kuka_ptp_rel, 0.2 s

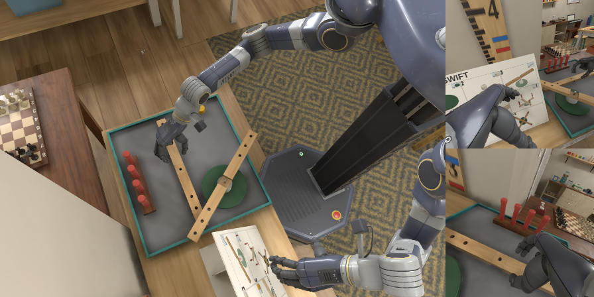R joints 55 48 -77 84 47 -54 28, 591 -196 53, 0 33 -95, 100 0 0, 43, tips 15 18 124, 24 76 125, 6 76 125, -10 40 66, -22 39 60. L joints 73 30 -49 125 57 -98 22, 419 221 209, 0 -47 -88, -100 0 0, 96, tips 15 12 123, 21 -106 124, 4 -106 125, -13 -107 122, -28 -104 102. Torso joints 593. Base. Camera 634 192 985, -19 -34 -92, -91 40 4

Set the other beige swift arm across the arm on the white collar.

R: PTP_REL {A1 -0.31, A2 -1.62, A3 -0.51, A4 -1.54, A5 -1.08, A6 1.83, A7 -0.74}
R: GRIP(37.9)
R: SET_thumb({thumb_x 0.5, thumb_y 5.1, thumb_z 0.1})
R: SET_index({index_x -0.5, index_y -3.2, index_z 0.8})
R: SET_middle({middle_x 0.0, middle_y -2.5, middle_z 0.0})
